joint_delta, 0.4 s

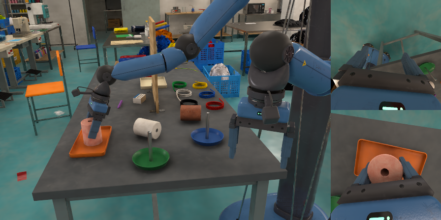R joints 32 38 44 5 -59 166, 637 -548 854, 37 -14 -92, -35 -94 0, 73. L joints -12 34 80 0 -113 -147, 612 104 998, 2 -1 -100, 35 -94 1, 94. Torso joints 739. Base. Camera 1115 325 1323, -66 -65 -38, -69 72 -3

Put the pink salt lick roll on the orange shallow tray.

R500505489500506499521 L500500499500501500500 B500500500
